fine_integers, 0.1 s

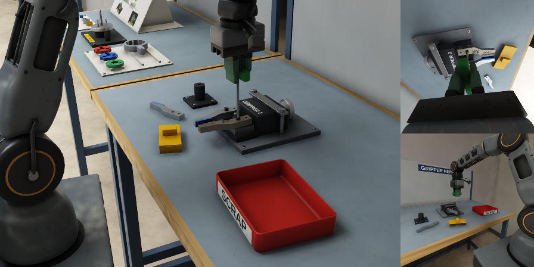R 486 163 157, 0 -1 -100, -98 -19 0, 15. Base. Camera 177 -724 509, 22 86 -46, 96 -26 -3
48637,16329,15701,24171,-20018,98,1516,0,0,0

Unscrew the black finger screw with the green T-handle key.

48519,16328,15593,28546,-13088,299,0,-1,0,3
